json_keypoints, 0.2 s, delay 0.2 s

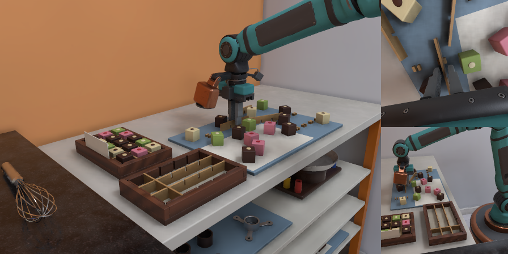R 742 155 34, 0 0 -100, -97 -23 0, 16. Camera -91 720 371, 85 -41 -34, -45 -89 -3
{"arm": {"points": [742.6, 155.1, 153.6, 759.9, 159.6, 33.5, 724.7, 151.4, 33.6]}}

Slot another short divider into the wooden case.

{"arm": {"points": [742.6, 155.1, 155.1, 751.9, 157.7, 35.1, 732.3, 153.0, 35.2]}}
